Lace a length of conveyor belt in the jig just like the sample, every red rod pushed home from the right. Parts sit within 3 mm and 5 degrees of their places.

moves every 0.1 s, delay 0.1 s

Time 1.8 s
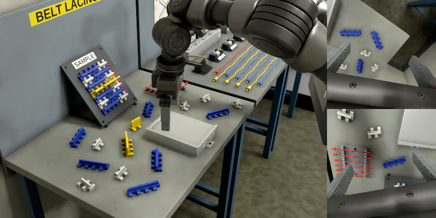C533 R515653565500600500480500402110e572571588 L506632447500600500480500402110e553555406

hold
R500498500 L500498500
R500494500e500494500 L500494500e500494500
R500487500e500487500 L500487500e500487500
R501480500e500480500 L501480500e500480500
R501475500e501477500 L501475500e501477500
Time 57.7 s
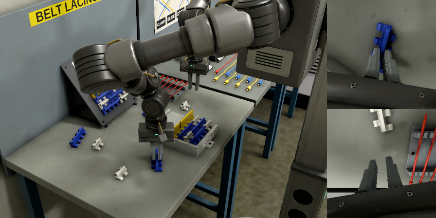C533 R532690584500600500405500532018e555585628 L495700484500600500400500499005e462597443

hold
hold
L500495500
L500487500
L502477504500501500500
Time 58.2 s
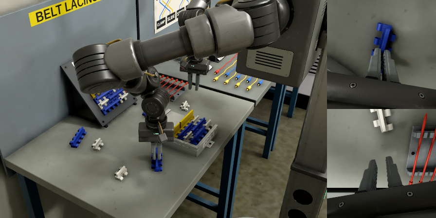C533 R532690584500600500405500532018e555585628 L495698484500600500400500498005e462596443

L505471511500505500500e494479518
L509467522500509500500
L512465532499514500500
L517467543499519500500
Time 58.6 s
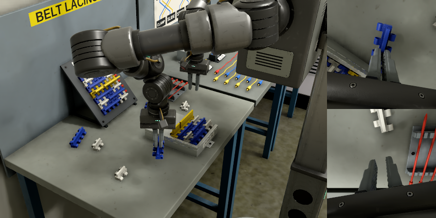C533 R532690584500600500405500532018e555585628 L498686491500600500400500509005e460587453

L521474553500524500500
L523484556500525500500
L521494552500523500500e515495561
L517503543500519500500e515500548
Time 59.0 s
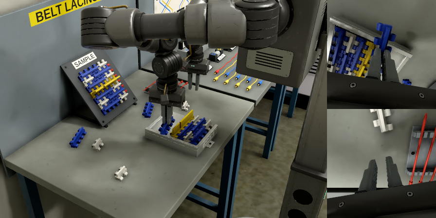C533 R532690584500600500405500532018e555585628 L506679511500600500408500539005e463583478

L513510532500515500500
L508516520501509500500
L504520510501504500500
L501519503
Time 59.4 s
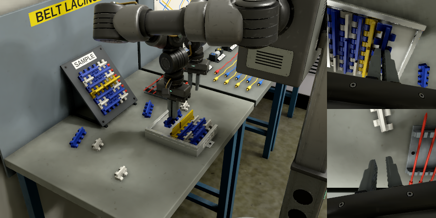C533 R532690584500600500405500532018e555585628 L509684521500600500415500552005e467587488

L500515500
L500509500
L500505500
hold
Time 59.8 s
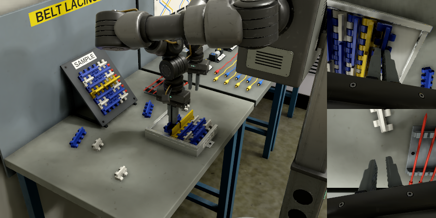C533 R532690584500600500405500532018e555585628 L509688521500600500415500552005e467590487

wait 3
L500501500
L501503500
L501505500
L501506499
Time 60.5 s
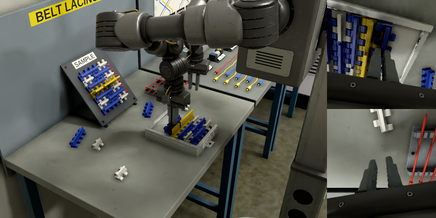C533 R532690584500600500405500532018e555585628 L509689521500600500415500552005e468591487

L500507499
L500506499
hold
L501501500
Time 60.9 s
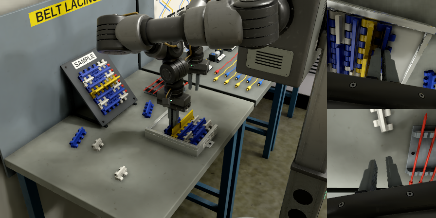C533 R532690584500600500405500532018e555585628 L510692521500600500415500552005e468593487

hold
hold
hold
R497496495 L500500500500501500510
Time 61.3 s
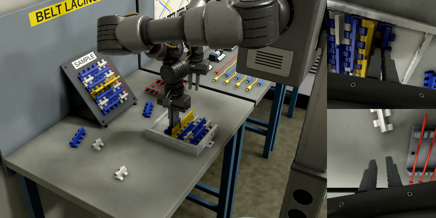C533 R532690584500600500405500532018e555585628 L510692521500600500415500552005e468593487

R494492490 L500498500500501500509
R489490483 L500491499500500500500
R486492478 L500482499
R485496475 L498473497
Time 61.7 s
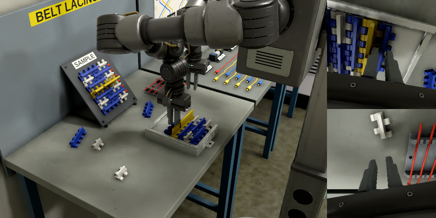C533 R528687578500600500405500532018e550583624 L510689521500600500415500552014e467591487

R485501474 L495468494e493470497
R487507477 L489466488e490467488
R489511483 L483469480
R494512491 L477479471500499500500
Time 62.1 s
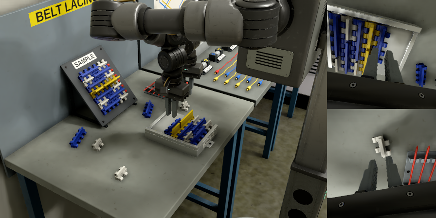C533 R523689570500600500405500532018e545586616 L506676516500600501415500552014e464580483

R498510496 L470490464500498500500
R500506499 L464503457
L461511452499498500500
L459516448499498500500
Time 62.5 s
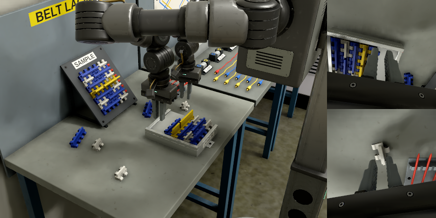C533 R523691569500600500405500532018e544588615 L493676501500600500414500550014e459578460

R500500500 L459515449500498500500e500502427
L458515450500498500500e505500432
L460516452500498500500e509502438
L464518457e510504447
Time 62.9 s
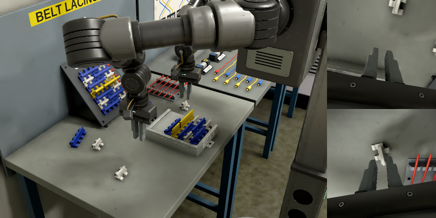C533 R523692569500600500405500532018e544588615 L477682481500600500412500548014e460579433

L470519464500499500500e510506461
L477518472500499501500e508506474
L483517479
L491514489
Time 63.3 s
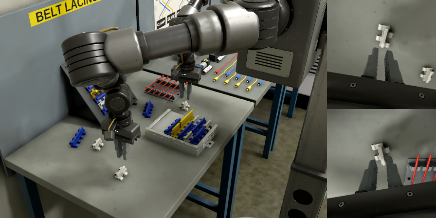C533 R523692569500600500405500532018e544588615 L467690468500600500412500547014e464581421

L496511496500499500500
hold
hold
L500500501
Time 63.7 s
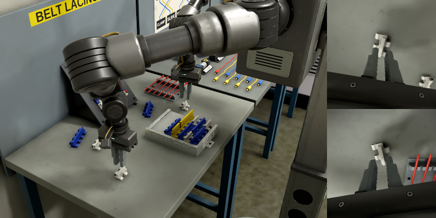C533 R523692569500600500405500532018e544588615 L467692468500600500411500546014e464583421

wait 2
R500508500
R500515500
R500521500
R500519500
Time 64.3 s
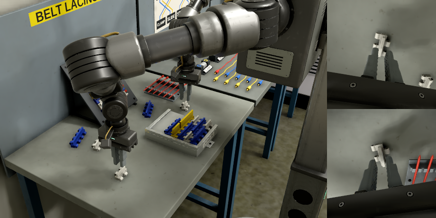C533 R523695569500600500405501532018e544592614 L467692468500600500411500546014e464583421

R500513500501501501500
hold
R500500500500500501500
R500500500
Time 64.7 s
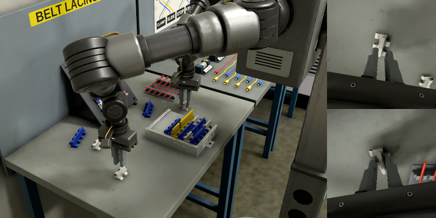C533 R523699569500600501406500533018e545594613 L467692468500600500411500546014e464583421

hold
hold
R500500500500500500482
hold
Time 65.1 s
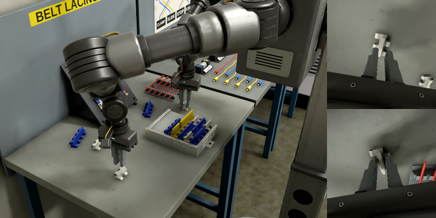C533 R522700569499600500405499533018e545594613 L467692468500600500411500546014e464583421

hold
hold
hold
hold
R500494500
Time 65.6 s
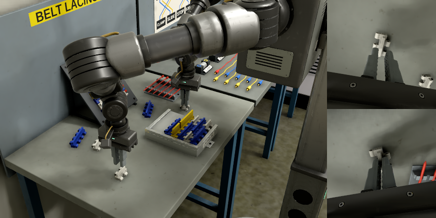C533 R522700569499600500405499533005e545595613 L467692468500600500411500546014e464583421

R500485500
R499476495500501500500
R499472485500503499500e490480492
R498470471500506499500e484480482
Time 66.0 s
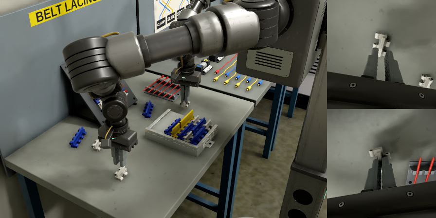C533 R522692567499600500406500534005e543589613 L467692468500600500411500546014e464583421

R496470459500508500500
R495477451500510500500 L500500499
R494490447500511499500
R495502451500510499500
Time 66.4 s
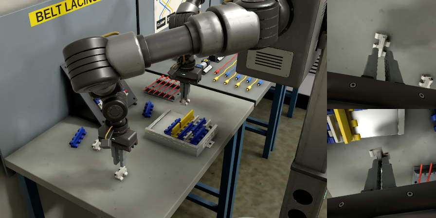C533 R520683549500600500411500546005e536585601 L467692468500600500411500546014e464583421

R497509461500508500500
R498510474500505501500
R499511487
R499509496
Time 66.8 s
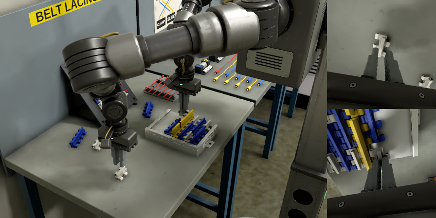C533 R520687538500600500415500552005e532590590 L467692468500600500411500546014e464583421

R500505500
hold
hold
hold
R500501500
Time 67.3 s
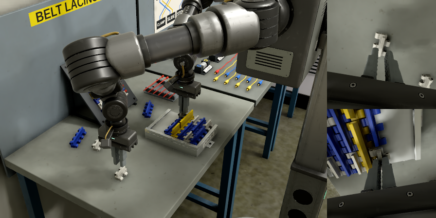C533 R519688537500600500415500552005e533591590 L467692468500600500411500546014e464583421

R500502501
R500504500
R501505500
R501507500
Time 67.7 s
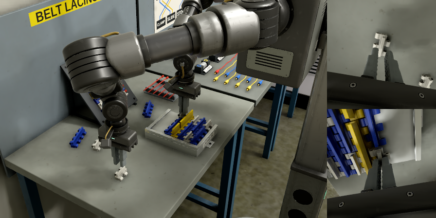C533 R519690538500600500415500552005e533592589 L467692468500600500411500546014e464583421

R501507500
R501505499500501500500
R500503499
hold
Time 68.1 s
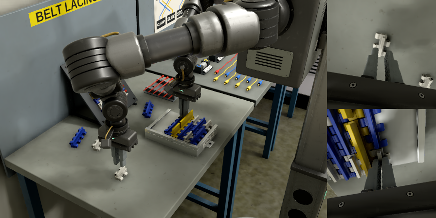C533 R520692537500600500415500553005e533594589 L467692468500600500411500546014e464583421

hold
hold
R501500500 L500508500500500500504
L500515500
L500520500
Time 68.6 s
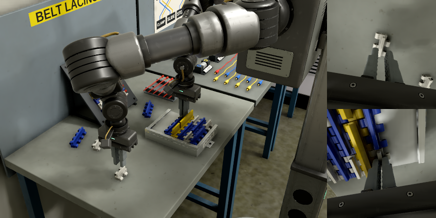C533 R520692537500600500415500553005e533594589 L467694468500600500411500546015e464585421

L500519500
L500513500500501501500
hold
hold
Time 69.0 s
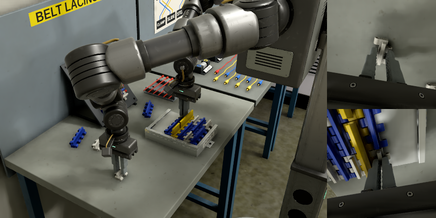C533 R520692537500600500415500553005e533594589 L467700468500600500412500547018e464588423

hold
hold
R500500500500500500510 L500500500500500500482
R500500500500500500509
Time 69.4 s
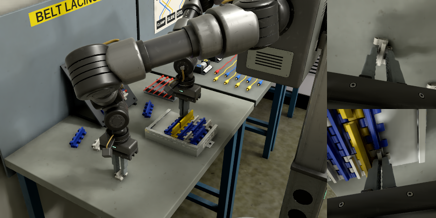C533 R520692537500600500415500553005e533594589 L467700468499600500412500547018e464588423

hold
hold
R500498500 L501498500
R500491500 L501491500
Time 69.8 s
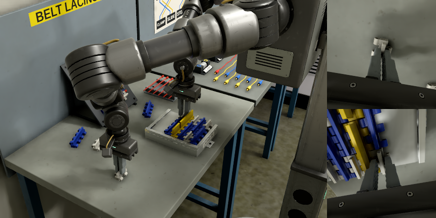C533 R520692537500600500415500553014e533594589 L467700468500600500412500547005e464588423

R499483502500499500500 L501482501
R495479508500497500500 L503474505
R489479516500495500500 L507471511e496482504
R481480526500492500500 L514469520e493481514
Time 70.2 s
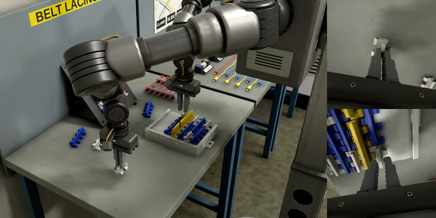C533 R518685540500600500413500550014e533588592 L468691470499600500412499547005e464583422

R475484534500489500500 L520470529500501499500
R467494545500486500500 L527477540500502499500
R463504550500483500500 L532486548
R462512551500483500500 L536494553499502500500
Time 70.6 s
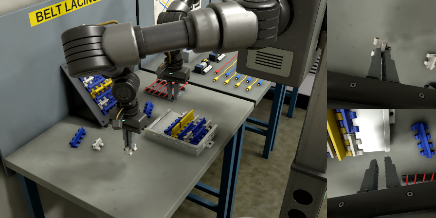C533 R506682555500600500406500534014e535582599 L477682484500600501412500548005e460580435

R465515547500484500500 L537498556499502500500e495506573
R471515539500487500500 L538500557500503500500e501507576
R478513530500490500500 L538502555e507507574
R486511519500494501500 L534505547500502500500
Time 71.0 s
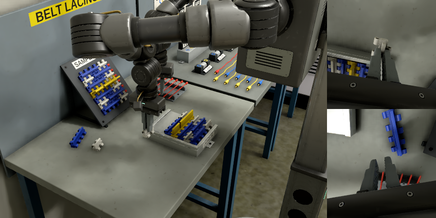C533 R494687571501600500401501517014e535583600 L491682505500600500414500551005e459582463

R491508511500496501500 L529509540
R496505505 L521512530
L514512521501501500500
L507511511
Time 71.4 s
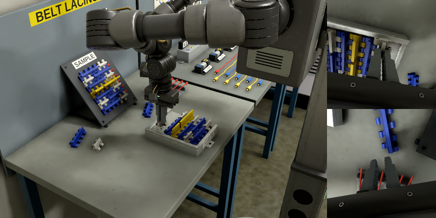C533 R492690574500600500401500513014e535585600 L501687519500600500415500552005e464587480

R500500499 L503509504
L501506500
hold
hold
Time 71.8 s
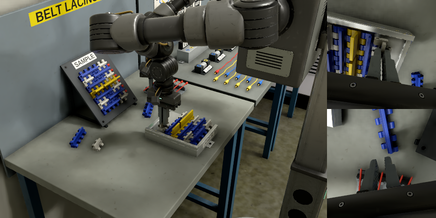C533 R492690574500600500401500513014e535585600 L501689519500600500415500553005e465590481

L500500500
hold
L500501500
hold
L499503500
L499504500
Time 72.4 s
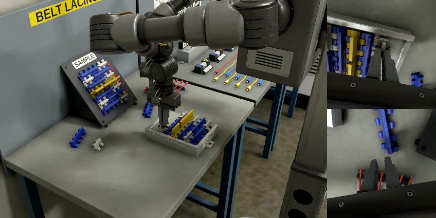C533 R492690574500600500401500513014e535585600 L501689519500600500415500553005e465590480

L500506500
L501507499
L502507499
L501505499
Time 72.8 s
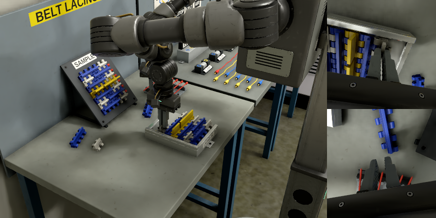C533 R492690574500600500401500513014e535585600 L501692519500600500415500553005e465592480

hold
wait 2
R500500500500500500504 L500500500500500500513
hold
hold
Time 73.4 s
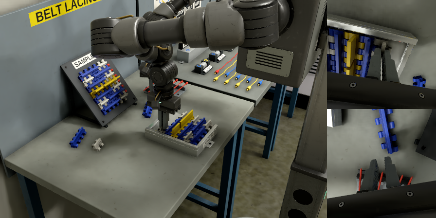C533 R492690574500600500401500513018e535585599 L501692519500600500415500553015e465593480

hold
hold
hold
L500495500
L499486500
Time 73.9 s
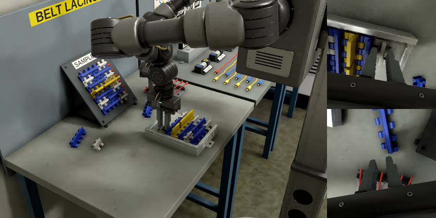C533 R492690574500600500401500513018e535585599 L501692519500600500415500553018e465592480

L493479500500499500500
L484477499500498500500
R499497498 L470478498499496500500e491475485
R497494495 L458480498500494500500e490474478
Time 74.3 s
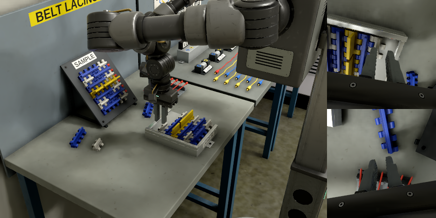C533 R492690574500600500401500513018e535585599 L495684518500600500414500550018e463585477

R494492490 L445486499500493500500
R491492486 L434496498500491500500
R489495482 L427504497500491500500
R488499481 L424508497500490500500
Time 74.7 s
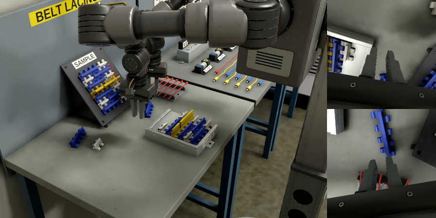C533 R489687569500600500401500513018e533583595 L472681518500600500409500541018e460580467

R490505483 L423508497500490500500
R492509487 L423508498500490500500e502503504
R495511492 L427509498500491501500e504505514
R498511496 L435512499500492501500e507511522
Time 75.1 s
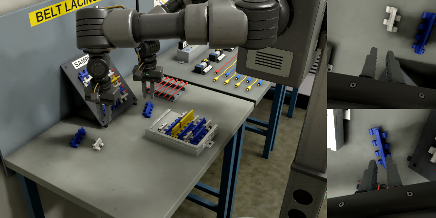C533 R485689563500600500401500513018e531586588 L442684516501600500404501529018e460581468

R500508499 L447514499500493501500e508518527
R500504500 L459514499500494501500e510519527
L471513500500496501500
L484512500
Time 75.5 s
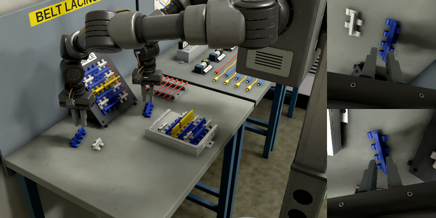C533 R485692563500600500401500513018e531588586 L424690515501600500402501520018e464588479

L493509500
hold
hold
hold
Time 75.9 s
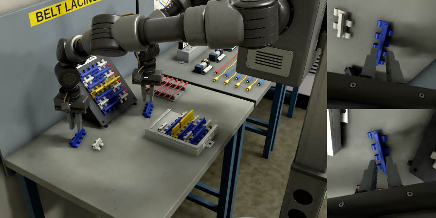C533 R485692563500600500401500513018e531588586 L423692515500600500402500520018e465591481

R500508500
R500516500500499500500 L501500501
R500522500e503521492
R500520500e502520492
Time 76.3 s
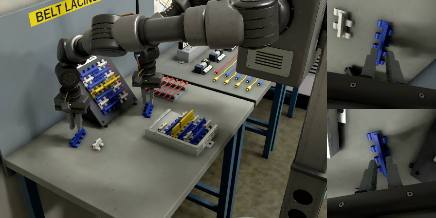C533 R485697563500600500401500512018e531592584 L423692515500600500402500520018e465591481

R500513500e502514495
R500505500
hold
hold
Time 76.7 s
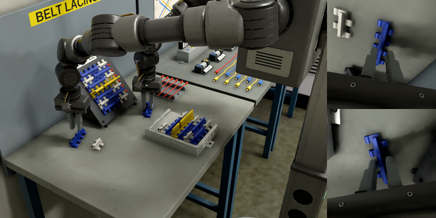C533 R485700563500600500401500512018e532596583 L423692515500600500402500520018e465591481

R500500500500500500482
hold
hold
hold
hold
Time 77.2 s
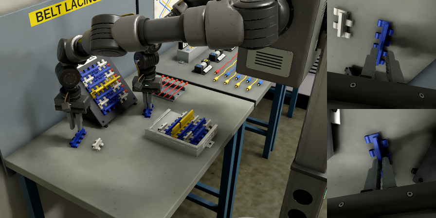C533 R485700563500600500401500512005e532596583 L423692515500600500402500520018e465591481

hold
R501495500
R501487500
R502478498500501500500
R507473493500503500500
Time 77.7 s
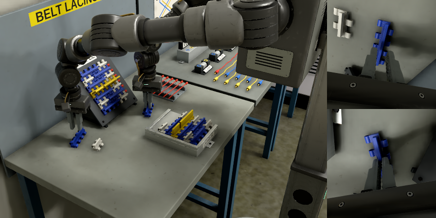C533 R485696563500600500401500513005e532593585 L423692515500600500402500520018e465591481

R513470486500506500500
R521467478500510500500
R528470470500514499500
R535476462500517499500
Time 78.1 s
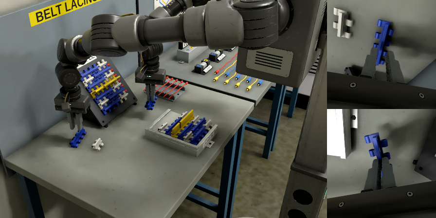C533 R491685557499600500402499522005e532585591 L423692515500600500402500520018e465591481

R538486459500518499500
R537494460500517500500
R531502466500515500500
R524509473499512500500
